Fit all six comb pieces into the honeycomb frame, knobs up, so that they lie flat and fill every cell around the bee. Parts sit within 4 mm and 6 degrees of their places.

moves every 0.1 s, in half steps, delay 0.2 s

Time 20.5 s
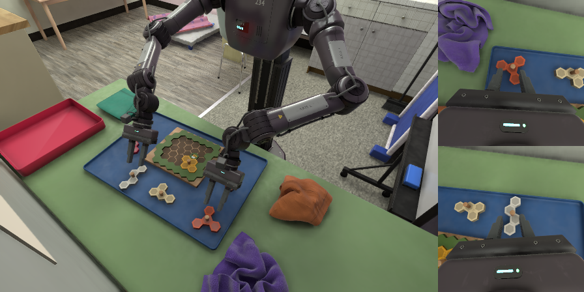C546 R426662383479574436405500532036e436599504 L495662341468576443413500549036e593599399

L500498503
L500500503
L497504500
L495510494
L487522485
L483530480
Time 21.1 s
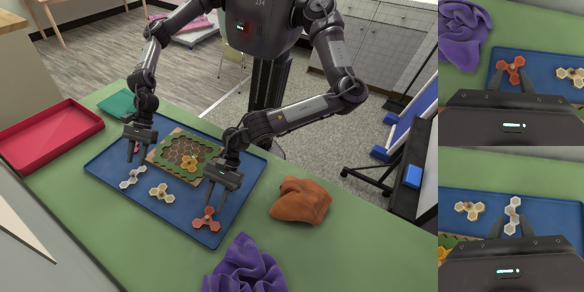C546 R426662383479574436405500532036e436599504 L494663341468576443413500549036e593600399

L483530480
L487522485498500501464
L492514494
L497506497
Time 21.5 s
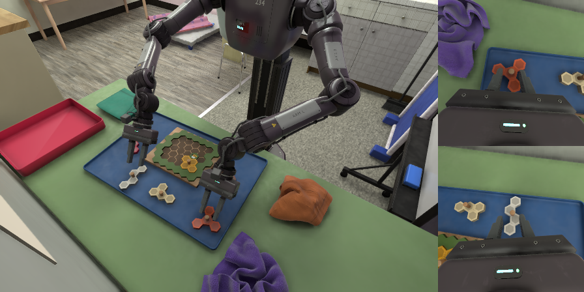C546 R426663383479574436405500532036e436599504 L491669337468576443413500549036e587601399

hold
hold
hold
hold
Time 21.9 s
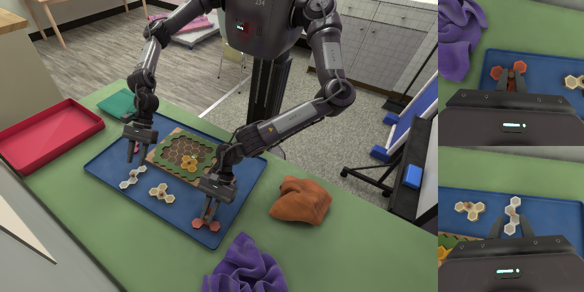C546 R426662383479574436405500532036e436599504 L490671335468575443413500549013e585602399

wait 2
L501490504
L501482504
L500462503
L499448508500502500500
